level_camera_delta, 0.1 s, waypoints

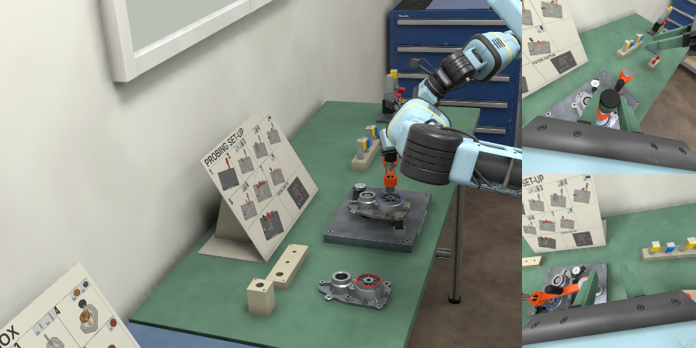R 328 675 1817, -73 67 18, 24 0 97, 40. L 272 682 1606, -18 62 76, 97 0 22, 31. Base. Camera 902, -3 41 91, 100 8 0

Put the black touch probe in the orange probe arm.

R500500499 L500510499500500500488 B501500500
